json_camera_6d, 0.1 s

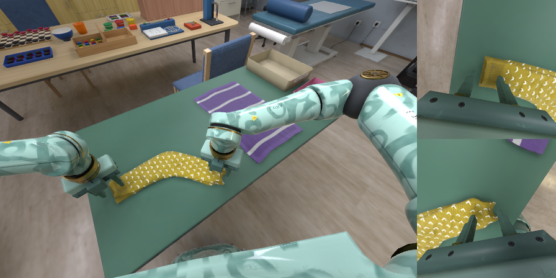R 37 103 512, 0 60 80, 94 29 -21, 46. L -303 152 477, -1 60 80, 77 -51 38, 46. Base. Head -9 53. Camera 1309, 0 -60 -80
{"right": {"position": [0.037, 0.103, 0.512], "rotation": [0.354, -0.748, 0.561, 0.935, 0.285, -0.210], "gripper": 0.046}, "left": {"position": [-0.303, 0.152, 0.477], "rotation": [-0.634, -0.623, 0.459, 0.773, -0.506, 0.382], "gripper": 0.046}, "base": [0.000, 0.000, 0.000], "head": [-0.156, 0.925]}

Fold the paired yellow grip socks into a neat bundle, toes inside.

{"right": {"position": [0.035, 0.086, 0.489], "rotation": [0.354, -0.748, 0.561, 0.935, 0.285, -0.210], "gripper": 0.052}, "left": {"position": [-0.301, 0.135, 0.455], "rotation": [-0.634, -0.622, 0.459, 0.773, -0.506, 0.383], "gripper": 0.053}, "base": [0.000, 0.000, 0.000], "head": [-0.156, 0.925]}
